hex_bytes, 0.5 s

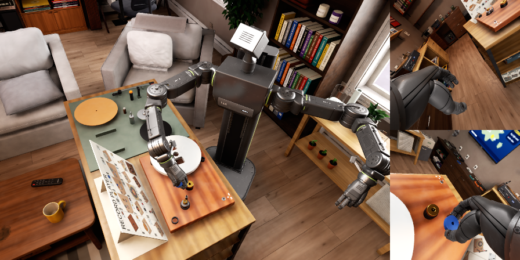R -10 951 587, 0 100 0, 78 0 -63, 30, tips 13 18 104, 20 60 105, 5 60 105, -9 36 47, -18 35 43. L 640 892 492, 0 100 0, 73 0 68, 43, tips 12 -12 104, 20 -67 105, 5 -67 105, -8 -34 56, -18 -33 50. Base. Camera 1067, 4 73 69, 100 -6 0

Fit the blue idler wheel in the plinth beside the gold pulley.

7AF9878EA811803727CF0800800800800800800800800800800800800800800800800800800800800800783800800800800800800800800800800800800800800800800800800
